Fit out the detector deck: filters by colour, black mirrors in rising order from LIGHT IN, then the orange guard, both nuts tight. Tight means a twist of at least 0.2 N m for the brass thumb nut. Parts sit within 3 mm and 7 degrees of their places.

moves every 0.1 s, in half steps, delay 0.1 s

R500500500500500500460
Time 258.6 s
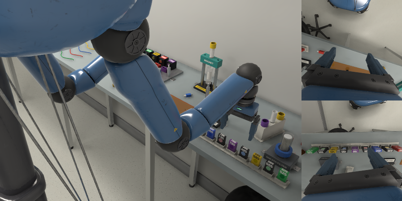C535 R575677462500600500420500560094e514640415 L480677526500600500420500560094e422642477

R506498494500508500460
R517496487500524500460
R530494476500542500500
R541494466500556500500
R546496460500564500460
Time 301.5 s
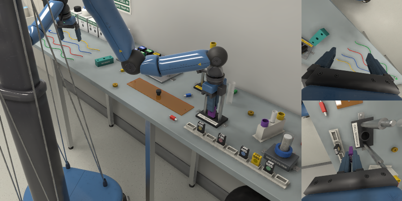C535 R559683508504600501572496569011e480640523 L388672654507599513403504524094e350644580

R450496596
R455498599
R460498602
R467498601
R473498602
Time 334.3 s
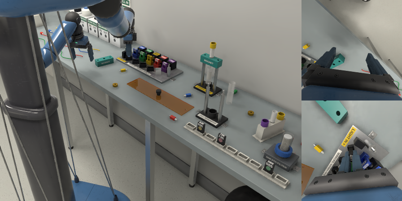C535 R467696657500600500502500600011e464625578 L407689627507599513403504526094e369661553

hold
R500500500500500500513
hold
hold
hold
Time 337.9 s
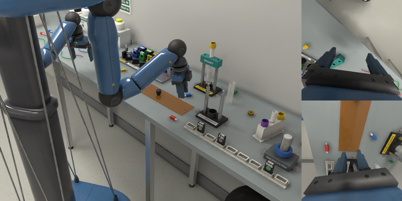C535 R538688534517598508543485589032e462665503 L407689627507599513403504526094e369661553

R557500413500510500500
R561500410499510502500
R562500409497510501500
R563500410497510501500
R563500410498510503500
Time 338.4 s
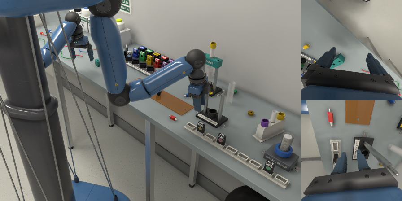C535 R552688512517598506550486585032e470664503 L407689627507599513403504526094e369661553

R563498410498510503500
R565496411498510503500
R565496411499508506500
R563496410499508506500
R563496410497510505500
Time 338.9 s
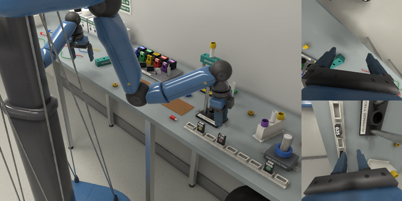C535 R569687487513599504558489581032e489660498 L407689627507599513403504526094e369661553

R564494412496510507500
R564492412498510508500
R562492411499510506500
R563492410497510505500
R562494411496510507500
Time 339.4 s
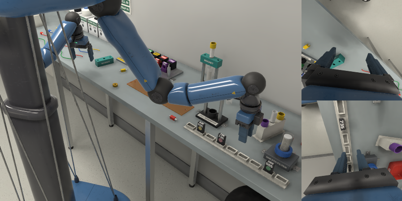C535 R588686460506600502567495574032e514645483 L408689627507599513403504526094e369661553

R560500415498510508500
R552510429499508506500
R537520452
R519520474497502501500
R508510491
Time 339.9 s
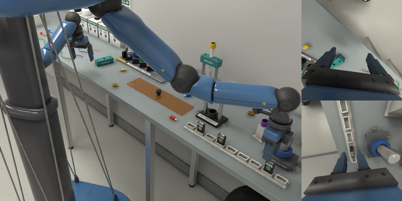C535 R601689442500600501572500570032e528627473 L408689626507599513403504526094e369661553

hold
hold
hold
hold
R501516498
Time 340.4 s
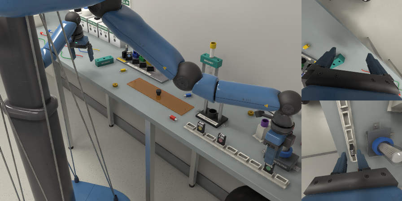C535 R602690441500600500572500570032e529627473 L407689627507599513403504526094e369661553

R502532501
R502536501
R502530501
R501518498
hold
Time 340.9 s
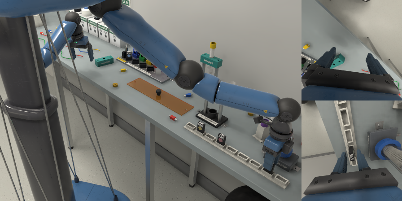C535 R602697441500600500572500570032e530625473 L408689627507599513403504526094e369661553

hold
R497498501500502500468
hold
R500500500
hold
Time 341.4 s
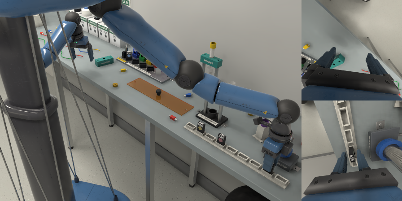C535 R602698441500600500572500569026e530625473 L408689627507599513403504526094e369661553

hold
hold
R500496500
R498478503501498498500
R494460510
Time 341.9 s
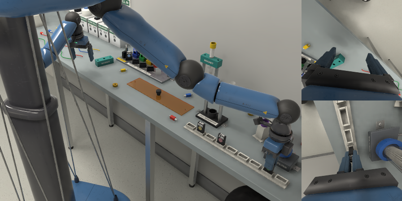C535 R602697441500600500572500569011e530625473 L408689627507599513403504526094e369661553

R481462528501498498500
R467472550502494497500
R456480565502492497500
R447488576501492494500
R441496586501490494500
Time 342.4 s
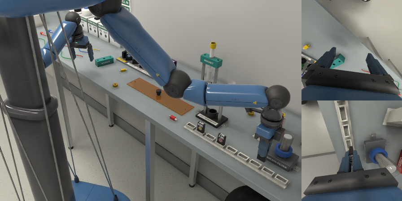C535 R595688453504600501569496573011e516643482 L408689626507599513403504526094e369661553

R439500590503490495500
R441500591504490493500
R441500591504490493500
R442500589501490494500
R442500589501490494500
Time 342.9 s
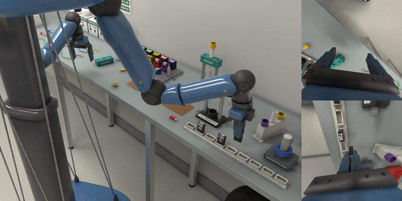C535 R578688478511599503561490579011e496657495 L408689627507599513403504526094e369661553

R441500591503490495500
R439498590503488495500
R441498591503490495500
R441498591502490497500
R442498589502490497500
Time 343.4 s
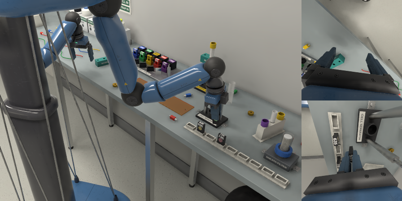C535 R561687502517598506553486584011e477663502 L408689627507599513403504526094e369661553

R444498590502490497500
R445498591501490498500
R445498591501490498500
R444500593501490498500
R446504594500490500500
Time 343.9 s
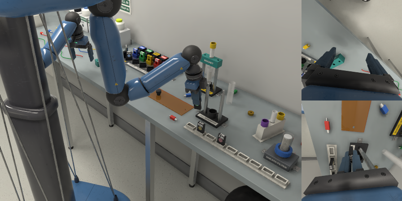C535 R547687525519598507545485588011e466664504 L408689627507599513403504526094e369661553

R448506595502490501500
R450506596501488503500
R450506596501488503500
R450508596501490503500
R450508596501490503500
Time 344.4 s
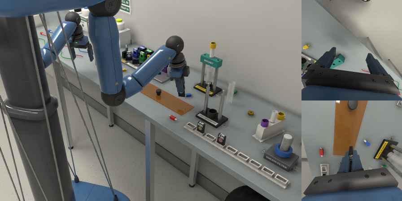C535 R531688553517598509535486593011e463665505 L408689627507599513403504526094e369661553

R450506596501490503500
R450506596501490503500
R450506598500490504500
R450504598500490504500
R449502597498490503500
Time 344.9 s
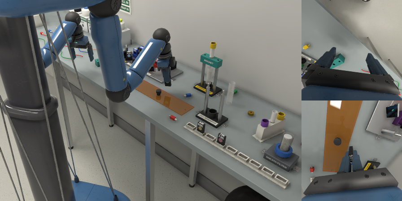C535 R516690579514599509526487596011e468664514 L408689627507599513403504526094e369661553

R448500595498490503500
R448498595498490503500
R450496596497490505500
R450494596497488505500
R448492595497488505500
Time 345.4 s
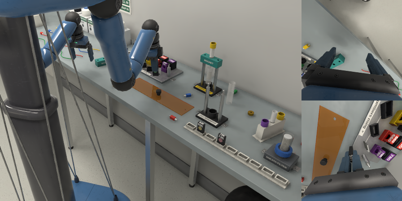C535 R502689605510599507517491598011e471659532 L407689627507599513403504526094e369661553

R446492594497490505500
R447490592496490507500
R447486592496490507500
R448488590494490506500
R449494588494490506500
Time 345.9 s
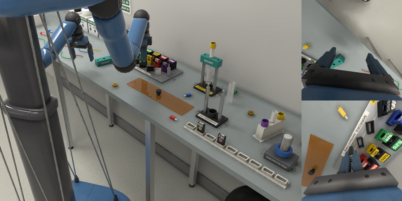C535 R487687631504600503508497600011e470647555 L408689627507599513403504526094e369661553

R454502580497492505500
R468514555498494503500
R483520529
R497512510502498501500
hold
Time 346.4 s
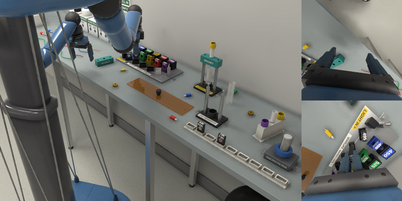C535 R478689646501600499502501600011e468638567 L407689627507599513403504526094e369661553

R501500498
hold
hold
R497510501
R497518501
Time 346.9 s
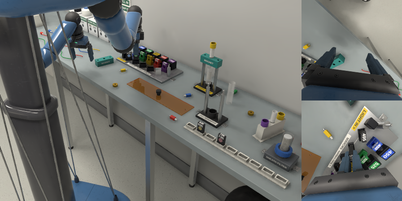C535 R478690646501600500502500600011e468638567 L408689627507599513403504526094e369661553

R498524499499500502500
R498528499
R500528500
R500522500
R499510497
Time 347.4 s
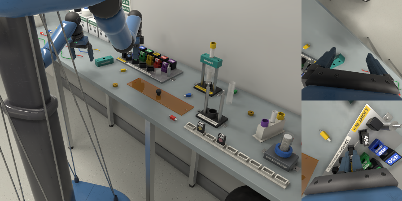C535 R477696646500600500502500600011e468637567 L407688626507599513403504526094e369661553

R499502497
R501500498
hold
hold
hold
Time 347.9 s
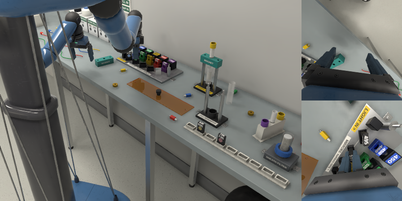C535 R477696646500600500502500600011e468638567 L408689627507599513403504526094e369661553

hold
R500500500
hold
hold
R500500500500500500513
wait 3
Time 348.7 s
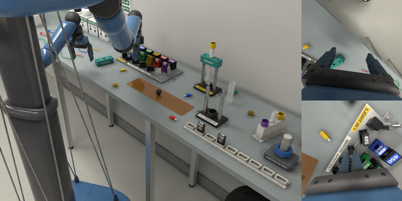C535 R477696646500600500502500600011e468638567 L407689627507599513403504526094e369661553

hold
hold
R498488499
R499466497
R511454481501504498508
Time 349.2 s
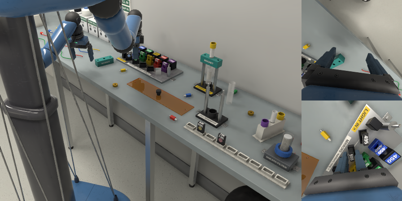C535 R477694646500600500502500600024e468638567 L408689627507599513403504526094e369661553

R532458449503510495500
R547474423504516493500
R553494408504518493500
R555506405504518493500
R555510405504518493500
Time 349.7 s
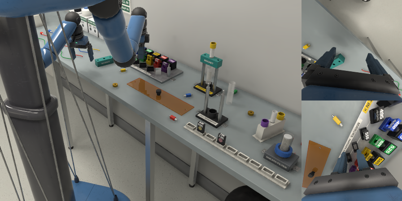C535 R488687629505600503513496599032e470648554 L408689627507599513403504526094e369661553

R557510406505518491500
R555510405504518493500
R555506405504520493500
R555504405504520493500
R553502404503518495500
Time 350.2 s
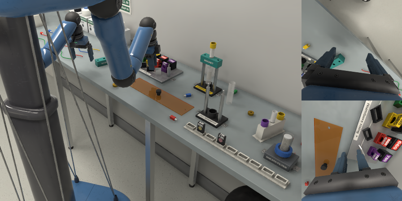C535 R503689603512599507531490595032e471660531 L407689627507599513403504526094e369661553

R551498403503518495500
R551496403503518495500
R551494403501518494500
R551492403500518496500
R550490404500518496500
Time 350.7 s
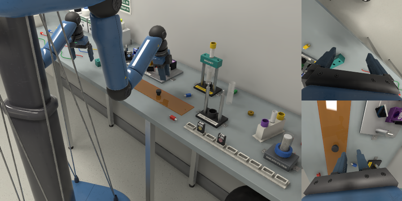C535 R518688576518598508546485588032e467664512 L408689627507599513403504526094e369661553

R550490404500518496500
R551488403500518496500
R551486403500518496500
R551486403500518496500
R550486404500518496500
